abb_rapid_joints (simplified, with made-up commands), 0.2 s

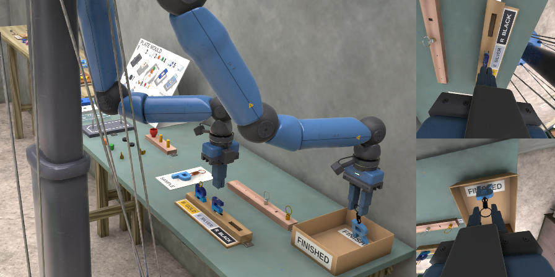R joints 15 26 62 0 -88 -15, 573 -351 114, 1 0 -100, -1 -100 0, 27. L joints -48 1 97 0 -99 -43, 321 -57 120, 0 0 -100, -100 2 0, 2. Torso joints 830. Base. Camera -550 -1223 860, 53 75 -38, 83 -56 5
T_ROB_R: MoveAbsJ [15.3,26.3,61.6,0.0,-87.5,-15.0], v10, fine, tool0;
T_ROB_R: g_MoveTo 26.6;
T_ROB_L: MoveAbsJ [-48.4,1.2,97.5,0.1,-98.7,-42.6], v10, fine, tool0;
T_ROB_L: g_MoveTo 2.1;
Set_torso [830.4];
Set_base [0.0,0.0,0.0];

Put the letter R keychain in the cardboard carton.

T_ROB_R: MoveAbsJ [16.2,21.7,66.0,0.1,-87.8,-15.8], v200, fine, tool0;
T_ROB_R: g_MoveTo 25.4;
T_ROB_L: MoveAbsJ [-48.4,1.2,97.4,0.1,-98.7,-42.7], v10, fine, tool0;
T_ROB_L: g_MoveTo 0.2;
Set_base [-0.1,0.0,0.0];
